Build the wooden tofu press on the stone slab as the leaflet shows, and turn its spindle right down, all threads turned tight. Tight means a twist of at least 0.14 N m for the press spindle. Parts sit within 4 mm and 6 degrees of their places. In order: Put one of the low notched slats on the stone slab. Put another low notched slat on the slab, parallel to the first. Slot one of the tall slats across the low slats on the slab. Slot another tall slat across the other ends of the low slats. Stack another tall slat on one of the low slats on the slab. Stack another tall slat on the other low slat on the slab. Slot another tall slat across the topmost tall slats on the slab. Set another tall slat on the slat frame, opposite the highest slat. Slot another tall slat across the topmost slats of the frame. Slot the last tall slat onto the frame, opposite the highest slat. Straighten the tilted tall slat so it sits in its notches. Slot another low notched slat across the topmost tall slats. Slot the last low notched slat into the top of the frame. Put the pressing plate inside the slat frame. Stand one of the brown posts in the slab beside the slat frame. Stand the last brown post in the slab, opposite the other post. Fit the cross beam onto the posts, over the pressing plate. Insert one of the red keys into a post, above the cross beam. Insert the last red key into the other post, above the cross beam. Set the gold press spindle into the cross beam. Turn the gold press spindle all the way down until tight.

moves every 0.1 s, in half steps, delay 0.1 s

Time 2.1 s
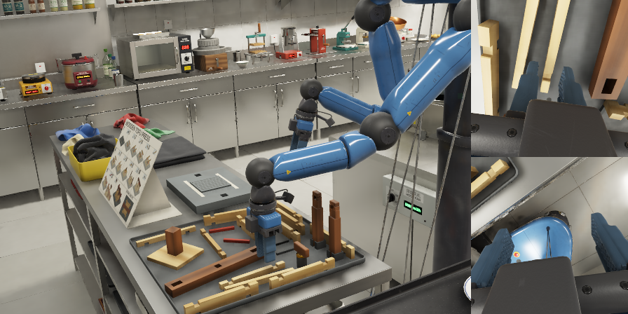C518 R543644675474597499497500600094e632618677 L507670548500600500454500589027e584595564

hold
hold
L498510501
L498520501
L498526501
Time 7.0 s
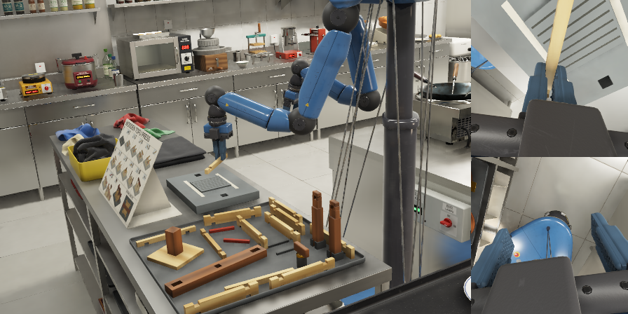C518 R554645814479597514556500583094e627618763 L476651712500600500408501539011e548614684

B508474473
B506483482
B503493492
hold
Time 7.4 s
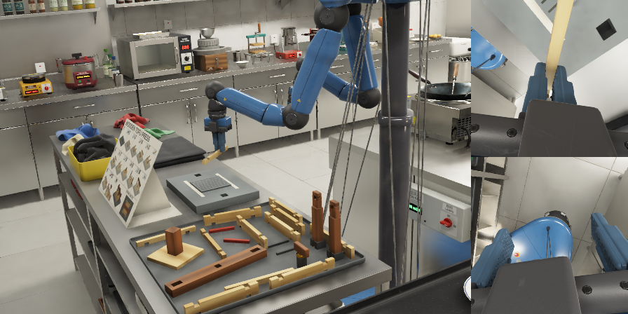C518 R560645827480597515561501579094e630618770 L476651729500600499410501544011e546614697

hold
hold
hold
hold
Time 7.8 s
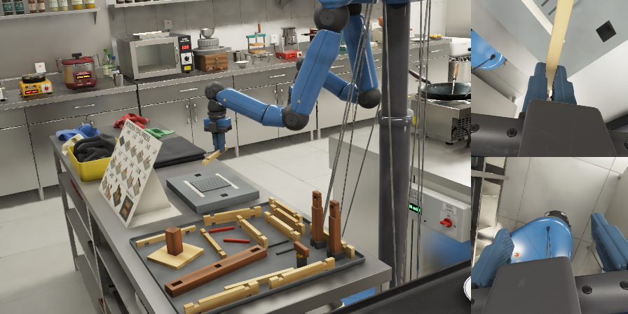C518 R560644825480597516561500579094e630618770 L476651727500600500410500544011e546614696

hold
hold
hold
hold
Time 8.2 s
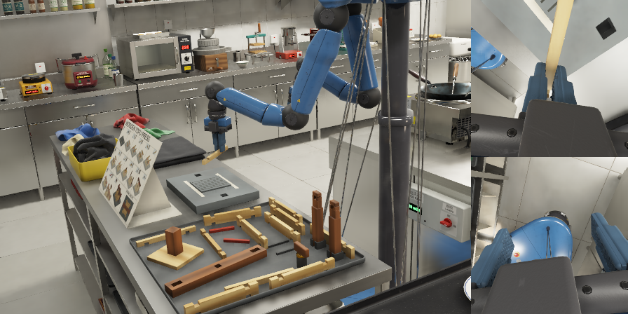C518 R560644826480597515561500579094e630618770 L476651728500600500410500544011e546614696

L500510487500476500500
L501522473500448500500
L501532464500428500500
L502538457500418500500
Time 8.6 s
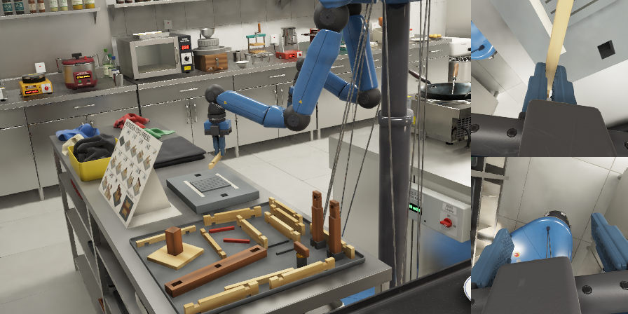C518 R560644825480597516561500579094e630618770 L476656723501600500401501511011e548615694

L503542459498422501500
L502542466499436503500
L501540478501456502500
L500532487500474500500
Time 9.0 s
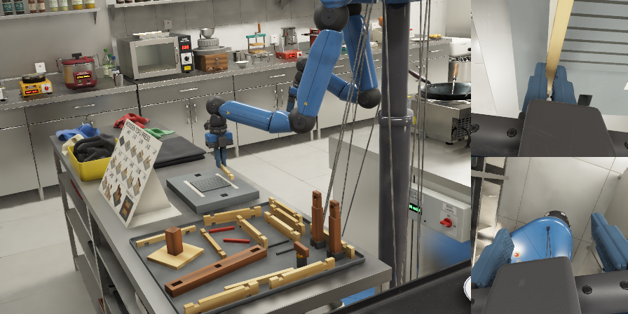C518 R560644825480597516561500579094e630618770 L476665715500600500407500463011e551617691

L500518496500488500500
hold
hold
hold
hold
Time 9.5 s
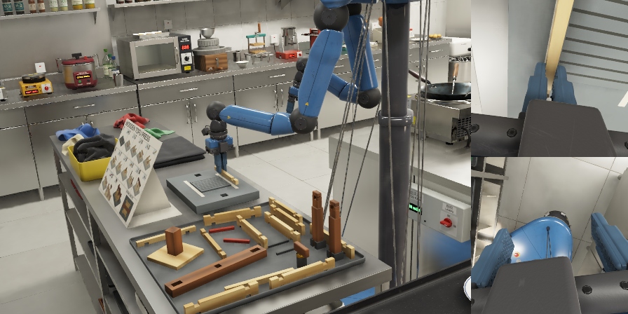C518 R560644825480597516561500579094e630618770 L476667715500600500409500458011e552617690

L500504500
L499510503
L499514503
L501514502
L500512500
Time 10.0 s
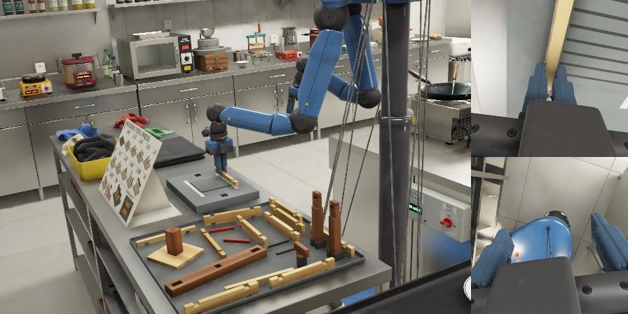C518 R560644825480597516561500579094e630618770 L476670715500600500409500458011e552617691

L500510500
L500506500
hold
hold
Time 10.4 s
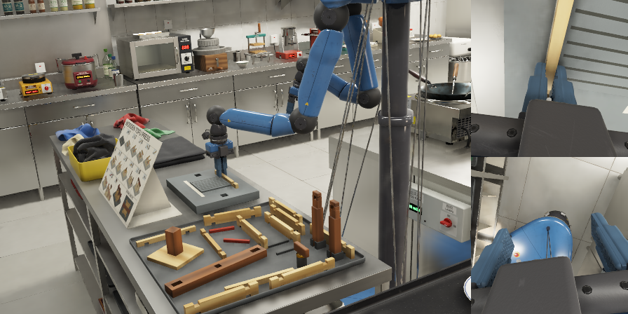C518 R560644825480597516561500579094e630618770 L476672715500600500409500458011e552617691

L500502500500500500516
hold
hold
hold
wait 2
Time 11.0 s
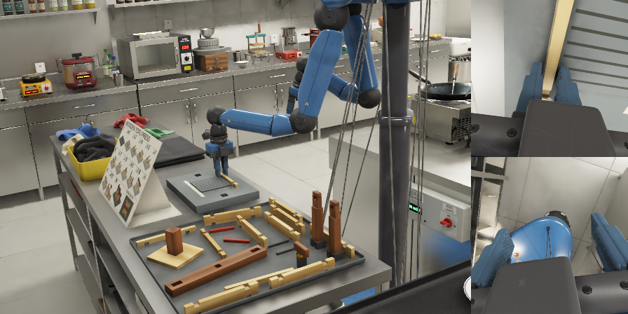C518 R560644825480597516561500579094e630618770 L476672715500600500409500458027e552617691

L501496497
L501486493
L501476484
L500472462
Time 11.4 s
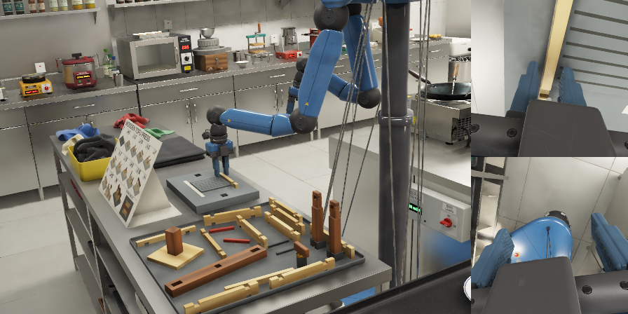C518 R560644825480597516561500579094e630618770 L476670714500600500409500458027e552617690

L501470440
L499474414
L499482394
L498488384501502497500
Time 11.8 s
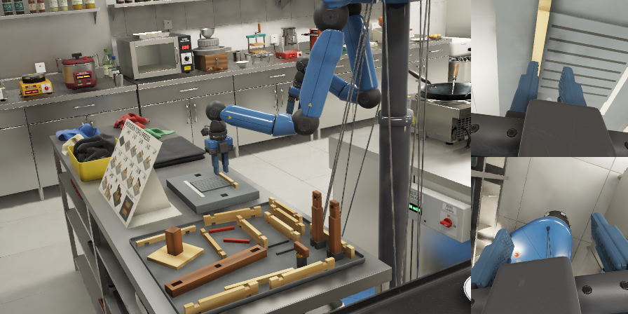C518 R560644825480597515561500579094e630618770 L476664699500600500409500458027e554618685

L494494379
L491498376
L491504376498502501500
L490508374
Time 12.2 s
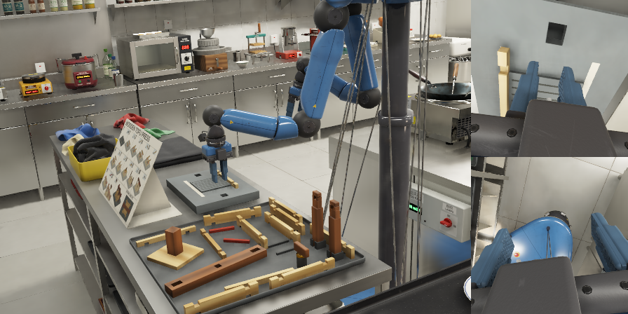C518 R560644825480597516561500579094e630618770 L475663672501600501409501459027e552617679

L488510375
L486510376498502501500
L486512376
L486512376497502499500
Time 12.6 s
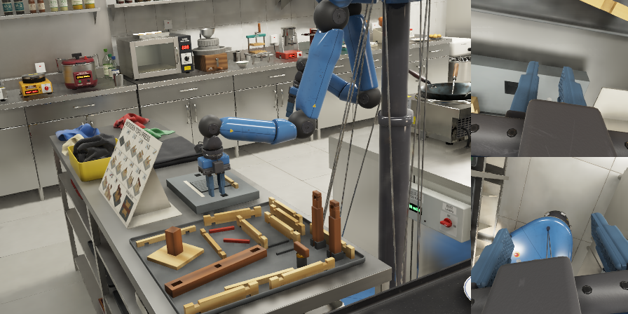C518 R560644825480597515561500579094e630618770 L472665645501600501408501461027e546614670

L486512376
L486510376498502501500
L488510380
L489508392
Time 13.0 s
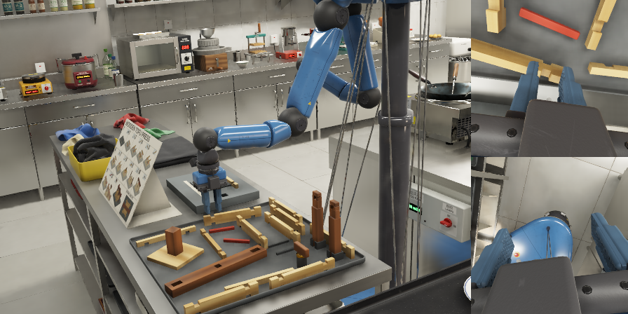C518 R560644825480597515561500579094e630618770 L470668617501600501408501462027e536607657

L490506408498502501500
L491504429
L494502450
L497500475
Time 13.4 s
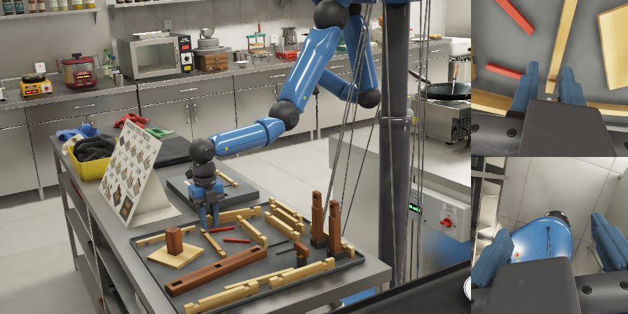C518 R560644825480597516561500579094e630618770 L468670599501600501407501462027e530599646

hold
hold
hold
hold
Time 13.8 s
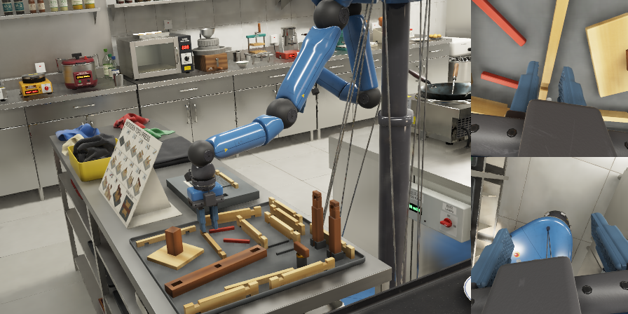C518 R560644825480597516561500579094e630618770 L468670597501600500407501463027e530599646

L498512501
L498522501
L498528501
L497530499
